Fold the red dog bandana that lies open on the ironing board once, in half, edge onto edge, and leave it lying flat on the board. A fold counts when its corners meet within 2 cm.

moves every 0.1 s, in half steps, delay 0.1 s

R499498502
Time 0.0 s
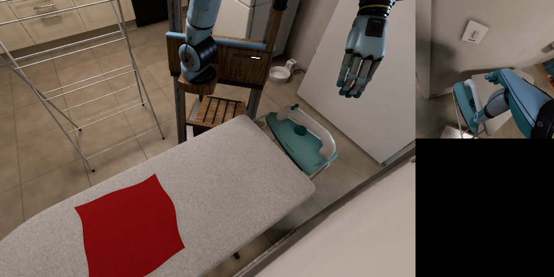C554 R593586361500600500477500403096t515488623i521606624m504606625r487607622l472604602e511514427

Rm500498500
Ri498500500m500481499r500489501l500498501
Ri496500500m500456485r500458494l502476507
Ri495500500m502445462r502436467l506446496
Rm502458456r503449447l507439468
Ri498500500m502482468r502476456l505460455
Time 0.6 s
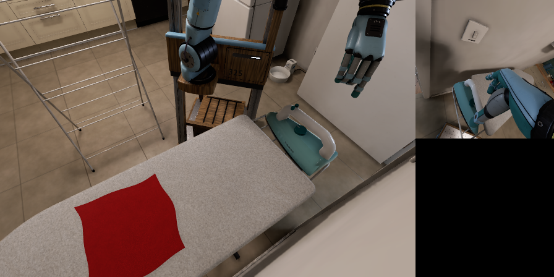C554 R592586361500600500477500403074t515488623i516605624m505548591r489543591l477550598e511514427

Rl501489465
Rm500499494l500501483
Ri499500500m500500496r500501495
R484502495t500503501i500496501l501500496
R459506485497496501500t500507501i500493501
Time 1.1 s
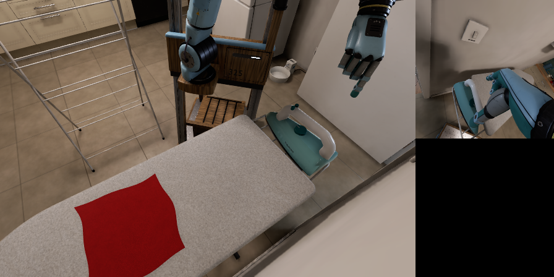C554 R592586361500600500477500403071t515488623i515604624m506544575r490540567l478539560e510514427

R428514472496494499500t500510501i500490501
R401520461494492498500t500511500i500490500
R385522453492492497500t500511500i500490500
R375524449491490499500t500511500i500490500
R374526448491490499500t500511500i500490500
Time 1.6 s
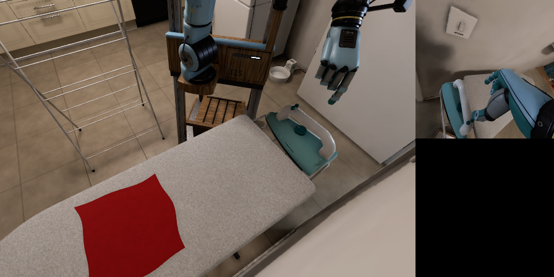C554 R573590353501600496483496402046t515505624i515588625m506544575r490540566l479539559e499512434

R373526450491490499500t500511500i500494500
R374526448489490498500t500505500i500495500
R373526450489488498500t500503500i500495500
R374528448489488498500t500503500
R373528450491488499500i500496500m500500499
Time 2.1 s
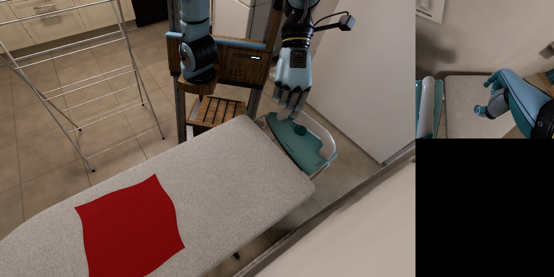C554 R546596342503599489491490401032t515514624i515578625m506544575r490540566l479539559e489511443

R373530450491488499500t501515498i501485498m500500497r500500498l500500498
R373528450488488500500t500501500i499500500m500499500r501500500l500500501
R375530449488488500500r500500501l500500501
R375530449489488498500i499508501r500500501
R375532449489488498500
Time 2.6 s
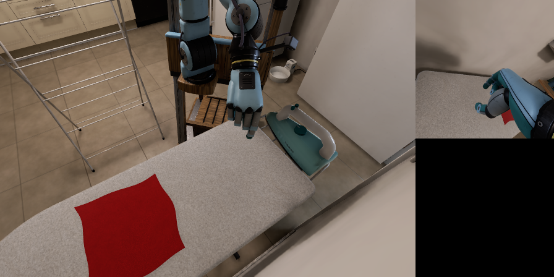C554 R520603331505598483499483401027t515518624i515577625m506543574r490540566l479539560e486512445

R375532449487486498500
R373532450487486498500m500501500
R373532450487486498500
R374534451488484497500
R374536451487484498500
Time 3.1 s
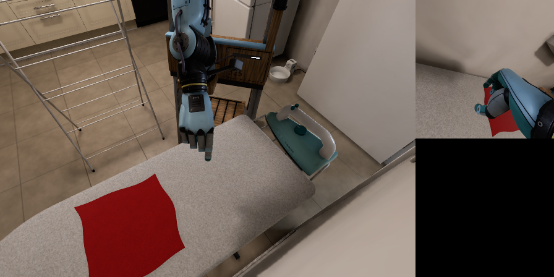C554 R494610319509596475509474404029t515517624i515578625m506544574r490540566l479539560e487512435

R374538451485482497500e524514387
R377538451483482496500
R377542451482480498500
R379544452481478497500
R379550452481476497500
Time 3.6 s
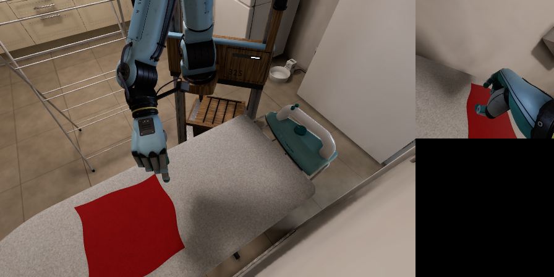C554 R471618310514593467520465409029t515517624i515578625m506544574r490540566l479539560e490515415

R380556453479474496500
R389562458474470495500
R400566463473466494500
R422566473473468494500
R447560482477474495500
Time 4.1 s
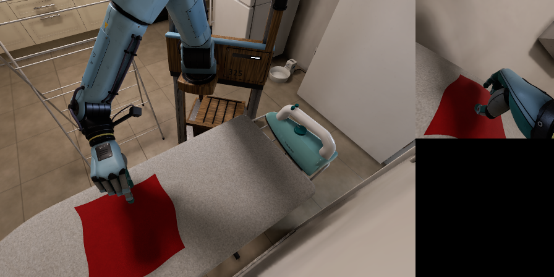C554 R447630300524587456537450422029t515517624i515578625m506544574r490540566l479539560e480531381

R471544493483482496500
hold
R497508501
hold
hold
